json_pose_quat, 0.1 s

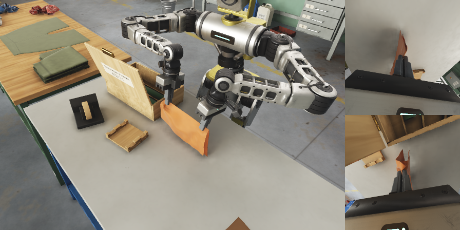R 410 -39 141, 18 4 -98, -98 12 -17, 2. L 434 160 143, 14 -19 -97, 98 -12 16, 2. Base. Camera 1009 524 780, -56 -51 -66, -67 74 0
{"right": {"position": [0.410, -0.039, 0.141], "rotation": [0.078, -0.663, 0.743, -0.046], "gripper": 0.002}, "left": {"position": [0.434, 0.160, 0.143], "rotation": [0.118, 0.748, 0.653, -0.010], "gripper": 0.002}, "base": [0.000, 0.000, 0.000]}

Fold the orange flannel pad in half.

{"right": {"position": [0.385, -0.047, 0.126], "rotation": [0.072, -0.663, 0.744, -0.044], "gripper": 0.000}, "left": {"position": [0.410, 0.152, 0.126], "rotation": [0.116, 0.748, 0.654, -0.011], "gripper": 0.000}}
